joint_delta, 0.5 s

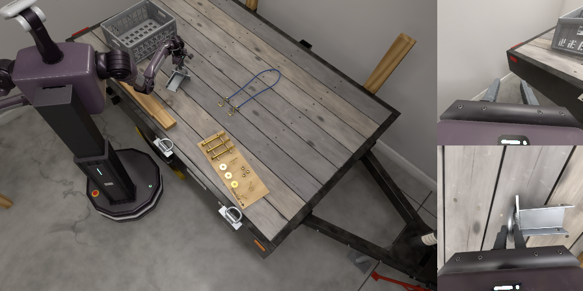R joints 20 10 25 73 44 -90 51, 481 -499 820, 7 -5 -100, -84 54 -8, 14. L joints -19 54 -34 113 31 -21 29, 481 272 877, 91 -3 -41, -12 -97 -21, 44. Torso joints 790. Base. Camera -886 -466 2246, 47 -11 -88, -16 -99 4

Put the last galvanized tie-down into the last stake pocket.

R434528449631541420515493 L498501500501502501500500 B500500500
